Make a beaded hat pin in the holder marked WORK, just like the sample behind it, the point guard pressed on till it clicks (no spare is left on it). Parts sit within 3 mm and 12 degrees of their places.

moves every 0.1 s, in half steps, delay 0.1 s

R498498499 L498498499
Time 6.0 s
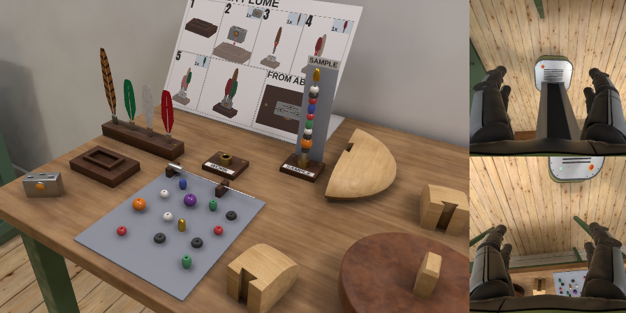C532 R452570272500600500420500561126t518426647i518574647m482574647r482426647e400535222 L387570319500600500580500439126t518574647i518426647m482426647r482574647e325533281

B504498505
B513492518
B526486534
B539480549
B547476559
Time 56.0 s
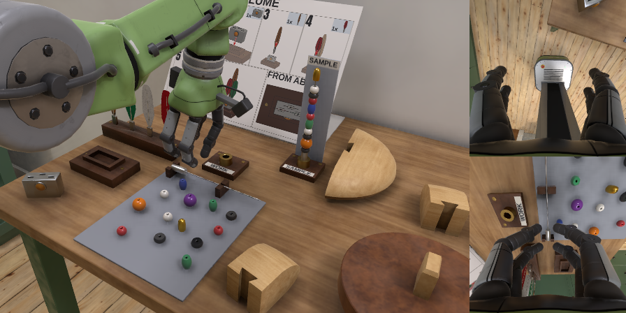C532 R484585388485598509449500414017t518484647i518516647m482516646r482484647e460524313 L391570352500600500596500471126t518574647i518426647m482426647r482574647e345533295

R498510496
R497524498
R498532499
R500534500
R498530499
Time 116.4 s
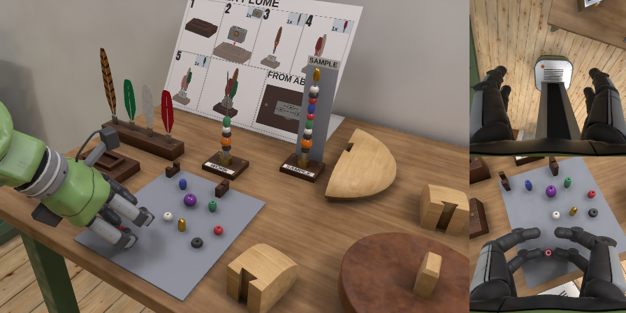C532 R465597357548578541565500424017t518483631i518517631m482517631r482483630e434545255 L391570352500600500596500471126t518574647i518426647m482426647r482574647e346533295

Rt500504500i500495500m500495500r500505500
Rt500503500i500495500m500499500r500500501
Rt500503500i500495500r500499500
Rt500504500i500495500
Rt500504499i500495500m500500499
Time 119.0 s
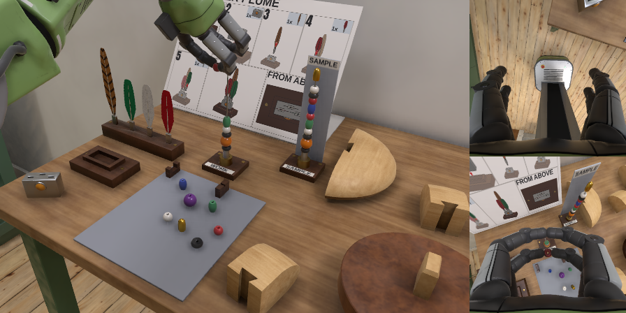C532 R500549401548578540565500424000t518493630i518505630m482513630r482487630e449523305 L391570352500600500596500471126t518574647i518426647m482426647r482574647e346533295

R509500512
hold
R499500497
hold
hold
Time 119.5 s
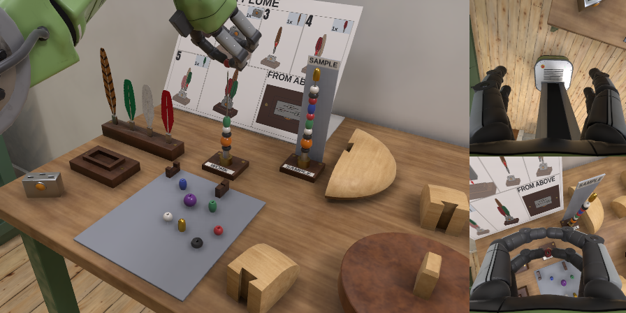C532 R503549405548578541565500424000t518493630i518505630m482513630r482487630e450521308 L391570351500600500596500471126t518574647i518426647m482426647r482574647e346533295

hold
hold
R498500499
hold
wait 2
R498504496
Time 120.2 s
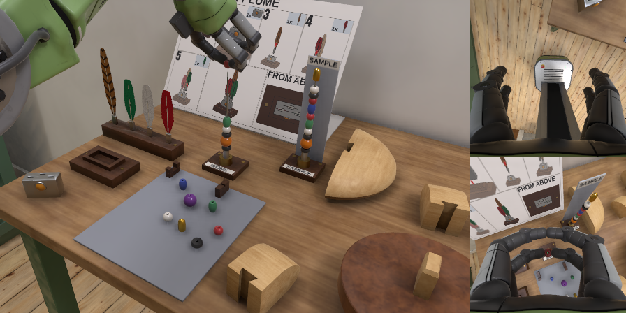C532 R503549405548578541565500424000t518493630i518505630m482513630r482487630e450522308 L391570351500600500596500471126t518574647i518426647m482426647r482574647e346533295

R498508496
R498512496
R499514497
R499522497
R498532499
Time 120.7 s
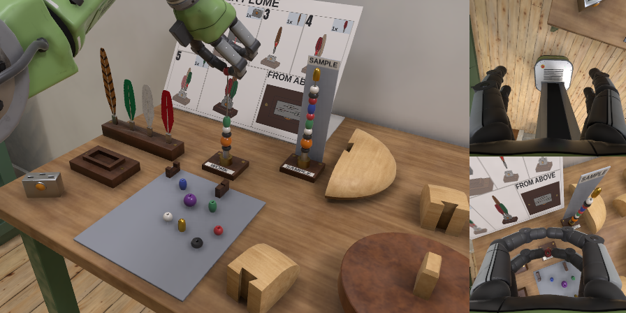C532 R503553405548578541565500424000t518493630i518505630m482513630r482487630e450523308 L391570351500600500596500471126t518574647i518426647m482426647r482574647e346533295

R498548499
R498560499
R499558497
R498548496
R498534496
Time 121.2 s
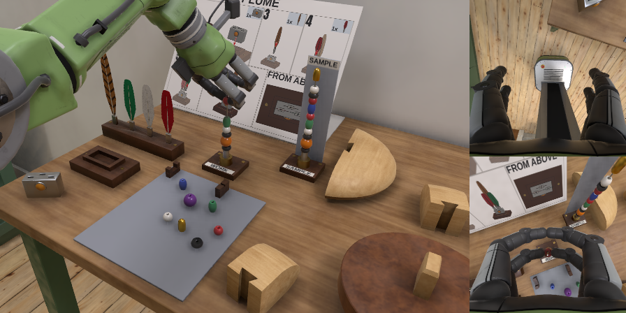C532 R503566405548578541565500424000t518493630i518505630m482513630r482487630e450527306 L391570352500600500596500471126t518574647i518426647m482426647r482574647e346533295

R498522496
R499510497
hold
hold
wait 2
R498496499
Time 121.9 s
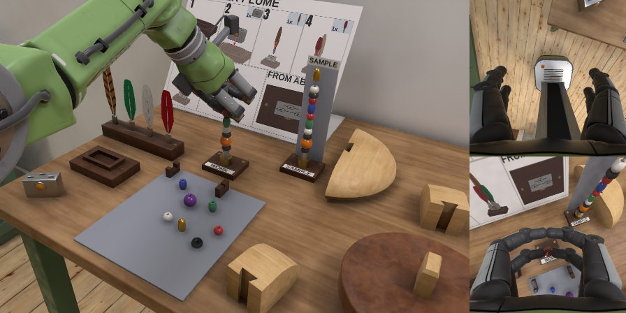C532 R503571404548578541565500424000t518493630i518505630m482513630r482487630e449529305 L391570352500600500596500471126t518574647i518426647m482426647r482574647e346533295

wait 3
Rt500502499
Rt500499499i500500499m500499499r500501499
Rt500493501i500508500m500503500r500497500
Rt500489500i500514500m500507500r500494500
Rt500489501i500514501m500507501r500493501
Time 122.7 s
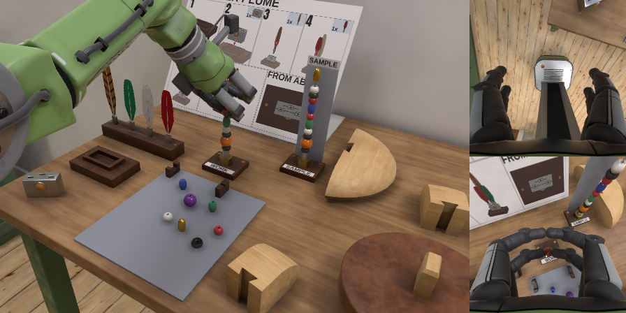C532 R503571405548578541565500424000t518491630i518506630m482513630r482486630e449529306 L391570352500600500596500471126t518574647i518426647m482426647r482574647e346533295

Rt500493500r500495501
Rm500502500
hold
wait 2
R498498496
R488498489500498500500
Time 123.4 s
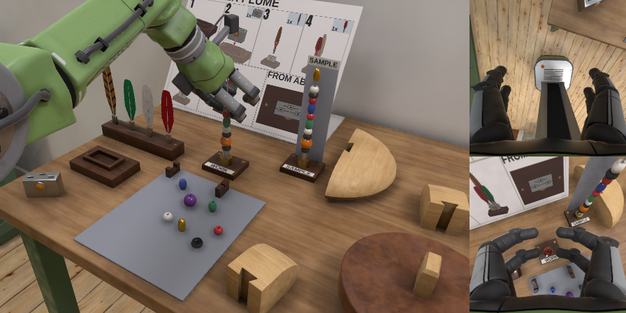C532 R503571405548578541565500424024t518480631i518520631m482520630r482480631e449529306 L391570352500600500596500471126t518574647i518426647m482426647r482574647e346533295

R475498476500496500500
R459500463500494500500
R448504454500492500500t500503500i500498500m500498500r500503500
R447526451500482500500t500504499i500497499m500497499r500503499
R454552455500474500500t500502500i500498500m500499500r500502500
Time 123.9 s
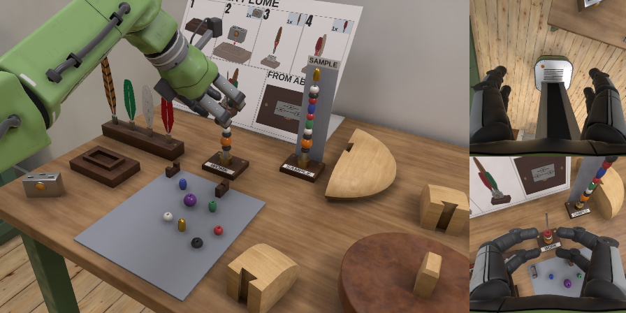C532 R495571398546578543568500427024t518480631i518520631m482519630r482480631e445534297 L391570352500600500596500471126t518574647i518426647m482426647r482574647e346533295

R464566463500472500500t500502499i500498499m500498499r500502499
R470564471500474500500t500500501i500499500m500500501r500501500
R478554478500478500500
R483542481500482500500t500499500
R487528486500486500500
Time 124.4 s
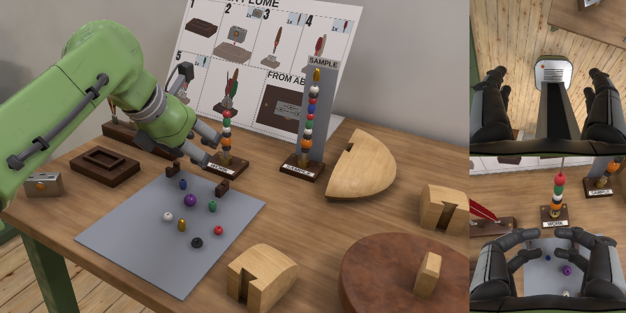C532 R485586389535578552583500445018t518483631i518517630m482518631r482483630e441541282 L391570351500600500596500471126t518574647i518426647m482426647r482574647e346533295

R490516490500492500500r500499500
R495510493500496500500
hold
hold
R498498499
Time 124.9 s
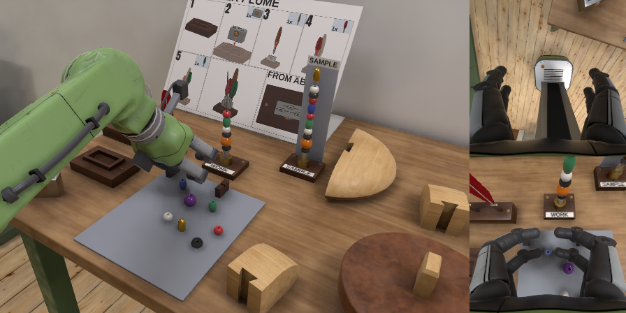C532 R483591387531578555587500451019t518482630i518517630m482518631r482482630e441543279 L391570352500600500596500471126t518574647i518426647m482426647r482574647e346533295

R498500499
R498510499
R500522500
R500524500
R499520497t500502500i500498500m500497500r500502500
R499514497t500505500i500495500m500495500r500505500
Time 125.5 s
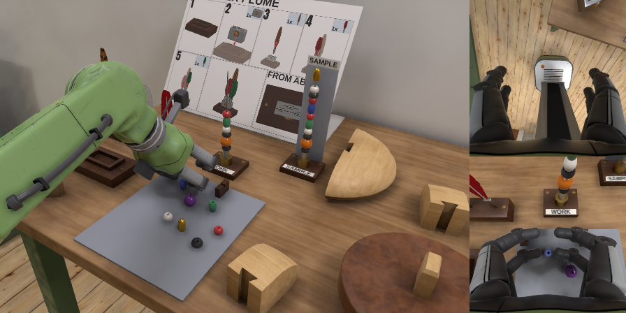C532 R483596387531578555587500451019t518482630i518517630m482518631r482482630e441544279 L391570352500600500596500471126t518574647i518426647m482426647r482574647e346533295

R498508499m500495500
R498504499t500504500i500495500m500495499r500505500
Rt500503500i500495500m500497500r500505500
Rt500503500i500495500m500500499r500499500
Rt500503500i500495500r500499500
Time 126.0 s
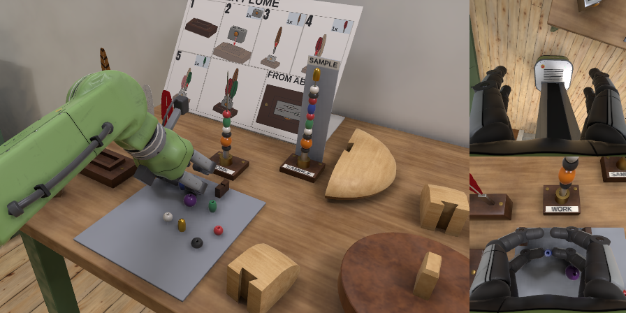C532 R483597387531578555587500451008t518488630i518511630m482513631r482487631e441544279 L391570351500600500596500471126t518574647i518426647m482426647r482574647e346533295

Rt500504500i500495500m500500499
Rt500504500i500496500
R501492498t500504500
R501476498t500504500
R500456500t500500499i500497498m500498499r500503499
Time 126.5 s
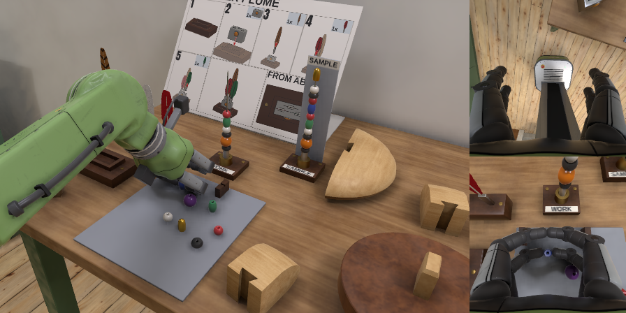C532 R483597387531578555587500451000t518493631i518506631m482514630r482485631e441544279 L391570352500600500596500471126t518574647i518426647m482426647r482574647e346533295

R502436501500502500500t500501497i500494496m500495497r500506497
R504420505500506500500t500501497m500495498
R512408511500512500500t500503498i500494497m500495498r500506497
R520402518500518500500
R522404522500522500500m500495498r500505498
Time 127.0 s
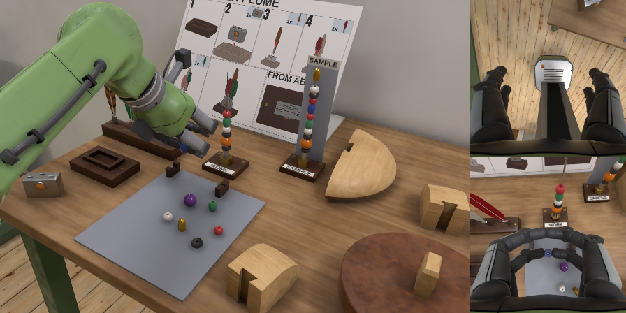C532 R485580389534577554585500447000t518492630i518504630m482513630r482487630e441540282 L391570351500600500596500471126t518574647i518426647m482426647r482574647e346533295

R524406526500524500500
R527406525497524501500
R531410527498522499500
R537430533500520500500
R541454537500516500500
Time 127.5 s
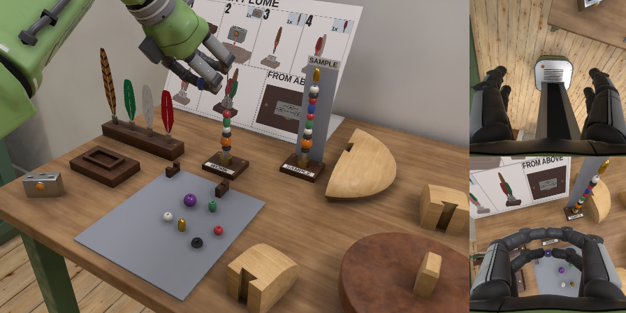C532 R494553396545578545571500429000t518492630i518504630m482513630r482487630e445530296 L391570352500600500596500471126t518574647i518426647m482426647r482574647e346533295

R540476535500510500500
R534490529500506500500
R524498518
R513500510
R505498503501500498500
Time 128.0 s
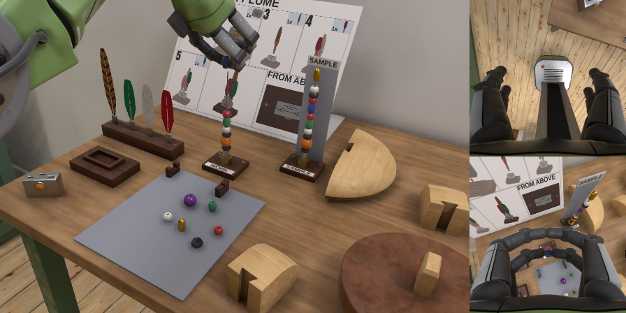C532 R503549404547578541565500424000t518492630i518504630m482513630r482487630e450522308 L391570352500600500596500471126t518574647i518426647m482426647r482574647e346533295

R500498500
hold
hold
hold
R499502497
R499506497
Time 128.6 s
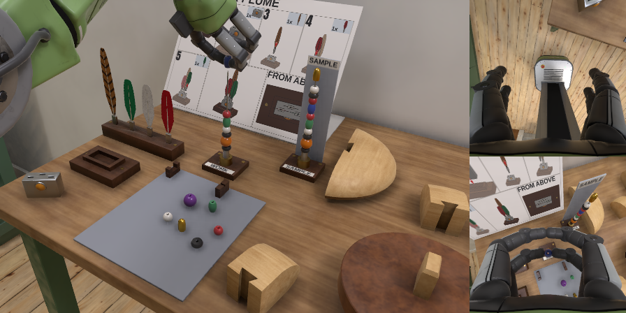C532 R503549405548578541565500424000t518492630i518504630m482513630r482487630e450522309 L391570352500600500596500471126t518574647i518426647m482426647r482574647e346533295

R499510497
R499514497
R499520497
R497526498
R497540498
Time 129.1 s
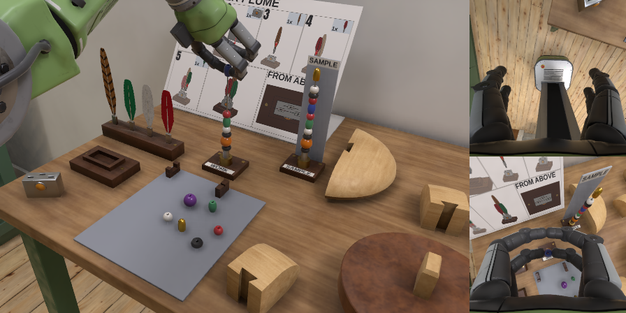C532 R503553405548578541565500424000t518492630i518504630m482513630r482487630e450523308 L391570351500600500596500471126t518574647i518426647m482426647r482574647e346533295

R498550499
R499552497
R499546497
R499534497
R499520497
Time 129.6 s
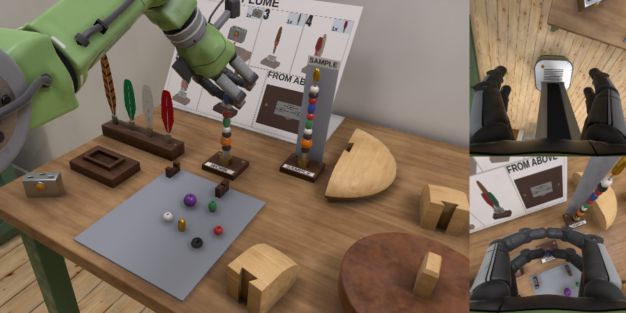C532 R503566405548578540565500424000t518492630i518504630m482513630r482487630e450528307 L391570352500600500596500471126t518574647i518426647m482426647r482574647e346533295

R498506499
R498502496
hold
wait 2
Rt500502499i500497498r500504498
Rt500497500i500503499m500500499r500500499
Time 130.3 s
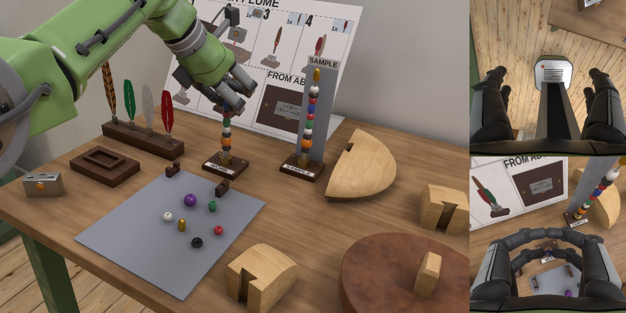C532 R503568405548578541565500424000t518492630i518504630m482513630r482487630e450529306 L391570351500600500596500471126t518574647i518426647m482426647r482574647e346533295

R498498499t500491501i500512500m500504500r500496500
Rt500489500i500515500m500506500r500494500
Rm500506501r500494500
hold
Rr500498500
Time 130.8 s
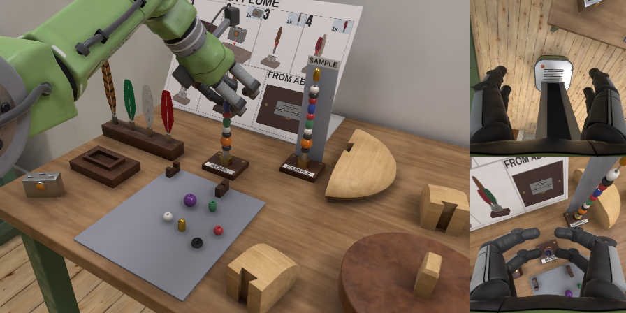C532 R503568405548578541565500424021t518481630i518518630m482519630r482481630e450529306 L391570352500600500596500471126t518574647i518426647m482426647r482574647e346533295

hold
R493498492
R477498480
R462500462t500502500i500499500m500499500r500501500
R450504443t500504499i500496498m500496498r500504498
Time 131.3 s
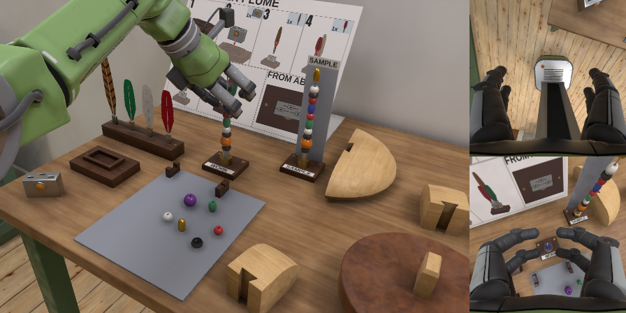C532 R500568402548578541565500424023t518481630i518520630m482520631r482480630e448530304 L391570352500600500596500471126t518574647i518426647m482426647r482574647e346533295

R459518428t500501500i500499500m500499500r500501500
R486538416t500502500i500497499m500497499r500503499
R512552408t500502499i500496499m500496498r500504499
R522558406m500496498
R522556411t500498501i500501501m500501501r500499501
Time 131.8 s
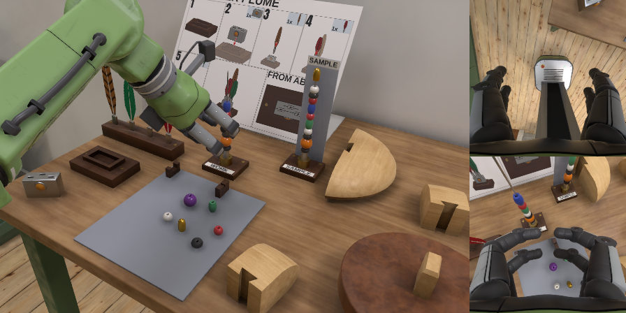C532 R495577381548578541565500424015t518484629i518516629m482516629r482484629e442539285 L391570351500600500596500471126t518574647i518426647m482426647r482574647e346533295

R520552417i500503502
R517544427r500497502
R512536440
R508528454
R507520467
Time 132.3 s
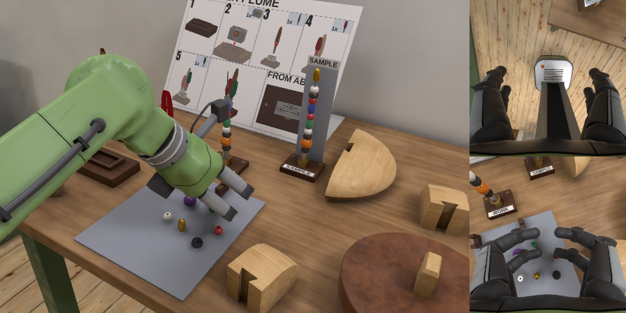C532 R500589362547578541565500424020t518482631i518518631m482517630r482483631e438544267 L391570351500600500596500471126t518574647i518426647m482426647r482574647e346533295

R504510481
R502504492
hold
hold
hold
R499510497
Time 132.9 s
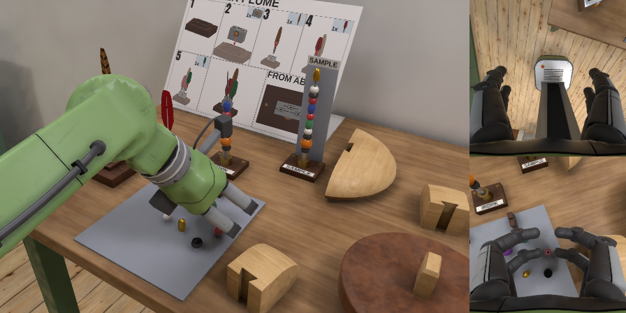C532 R501592359548578541565500424020t518482631i518518631m482517630r482483631e437545264 L391570352500600500596500471126t518574647i518426647m482426647r482574647e346533295

R499522497
R499524497
R498518499t500504500i500497500m500498500r500503500
R498514499t500507500i500495500m500495500r500505500
R498510499i500495500
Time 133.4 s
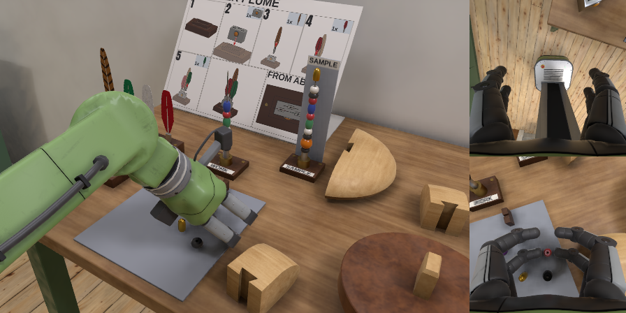C532 R501596359548578541565500424019t518483631i518517631m482517630r482483631e437546264 L391570351500600500596500471126t518574647i518426647m482426647r482574647e346533295

Rt500504500i500495500m500495500r500505500
Rt500503500i500495500m500500501r500501500
Rt500503500i500495500m500501500r500499500
Rt500503500i500495500r500500499
Rt500504500i500495500
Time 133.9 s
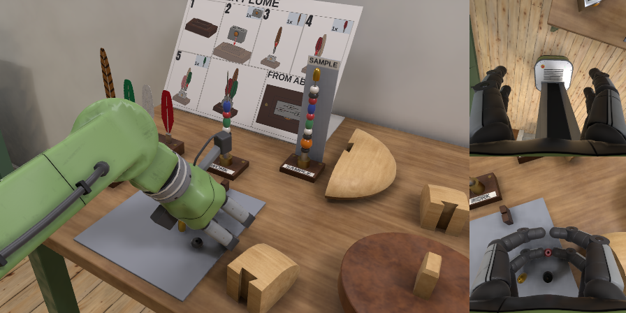C532 R501597359548578541565500424004t518490631i518510631m482514631r482486631e437546264 L391570351500600500596500471126t518574647i518426647m482426647r482574647e346533295

Rt500504500i500495500
R499496497t500499500i500499500m500499500
R499480497t500500498i500497497m500496498r500504498
R498460499t500501498i500496497m500495498
R500438504t500503498i500496497m500495498r500505498
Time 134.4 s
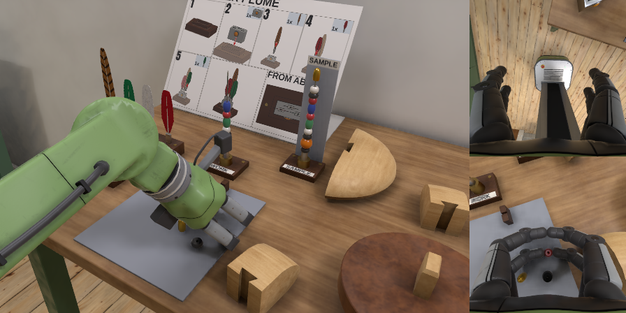C532 R501597358548578541565500424000t518492631i518506631m482515631r482486630e437546264 L391570352500600500596500471126t518574647i518426647m482426647r482574647e346533295

R499424513
R500418532
R502416552t500502499
R503420562
R503422567
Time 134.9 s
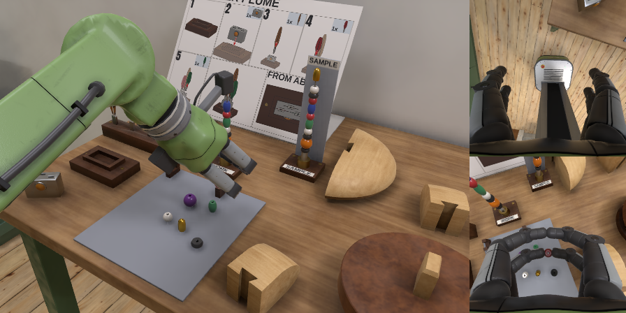C532 R501577365548578541565500424000t518493630i518505630m482513630r482487630e440542271 L391570351500600500596500471126t518574647i518426647m482426647r482574647e346533295

R502422568
R500422567
R500426567
R502430568
R501444570
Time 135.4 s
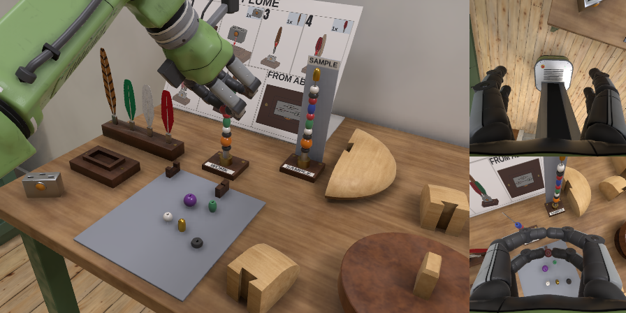C532 R502557384548578541565500424000t518493630i518505630m482513630r482488630e446533290 L391570352500600500596500471126t518574647i518426647m482426647r482574647e346533295

R502462568
R500482560502500501500
R500492548
R500498532
R500500521
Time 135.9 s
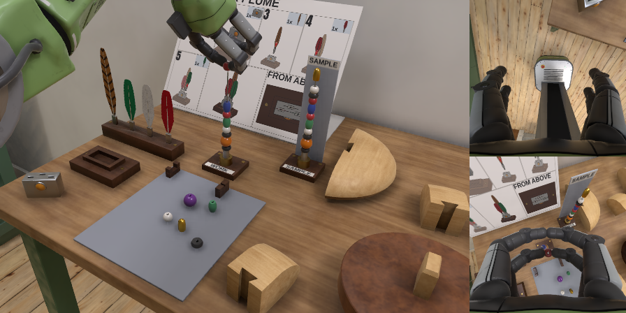C532 R503548402548578540565500424000t518493630i518505630m482513630r482488630e450523306 L391570352500600500596500471126t518574647i518426647m482426647r482574647e346533295

hold
hold
hold
R498502499
R498508499
